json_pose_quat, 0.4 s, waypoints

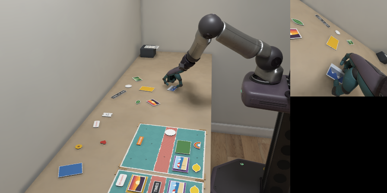R 544 -88 797, 0 0 -100, 99 -15 0, 33, tips 15 14 109, 15 80 110, 6 43 75, -10 40 66, -22 39 59. Base. Camera 169 1287 1439, 33 -83 -45, -93 -37 -2
{"arm": {"position": [0.544, -0.088, 0.797], "rotation": [0.000, -0.757, -0.654, 0.000], "gripper": 0.033, "thumb": [0.015, 0.014, 0.109], "index": [0.015, 0.080, 0.110], "middle": [0.006, 0.043, 0.075], "ring": [-0.010, 0.040, 0.066], "little": [-0.022, 0.039, 0.059]}, "base": [0.000, 0.000, 0.000]}

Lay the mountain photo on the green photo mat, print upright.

{"arm": {"position": [0.545, -0.088, 0.781], "little": [-0.021, 0.039, 0.059]}}
